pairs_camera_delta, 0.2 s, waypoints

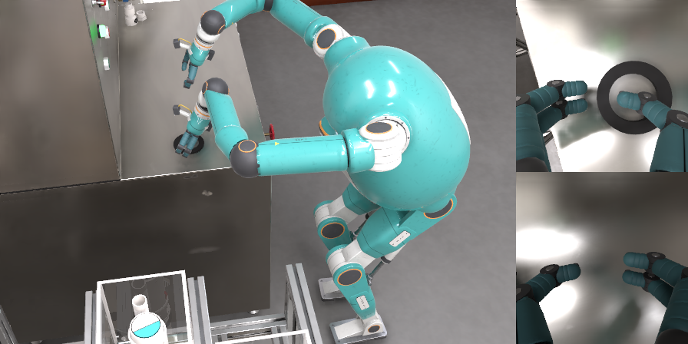R -228 -299 2134, -41 59 69, -2 -77 64, 46, tips 0 -32 130, 12 31 131, -12 31 131. L -221 -71 2010, -44 66 60, 18 -60 78, 32, tips 0 25 130, 12 -24 130, -12 -24 130. Camera 1349, -1 -72 -69

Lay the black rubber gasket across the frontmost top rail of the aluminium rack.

R: position x=+0 y=+0 z=+0 grip=-1 thumb thumb_x=+0 thumb_y=+0 thumb_z=+0 index index_x=+0 index_y=+1 index_z=+0 middle middle_x=+0 middle_y=+0 middle_z=+0 | L: position x=+0 y=+4 z=+3 grip=+1 thumb thumb_x=+0 thumb_y=+0 thumb_z=+0 index index_x=+0 index_y=+0 index_z=+0 middle middle_x=+0 middle_y=+0 middle_z=+0
